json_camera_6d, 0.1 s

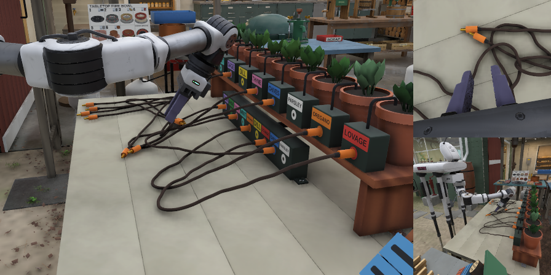R -87 -56 959, -53 81 25, -14 -37 92, 26. Base. Camera 388, 0 -93 -36
{"arm": {"position": [-0.087, -0.056, 0.959], "rotation": [-0.840, -0.449, -0.305, -0.136, -0.370, 0.919], "gripper": 0.026}, "base": [0.000, 0.000, 0.000]}

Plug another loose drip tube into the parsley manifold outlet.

{"arm": {"position": [-0.109, -0.048, 0.967], "rotation": [-0.766, -0.358, -0.534, -0.428, -0.336, 0.839], "gripper": 0.026}, "base": [0.000, 0.000, 0.000]}
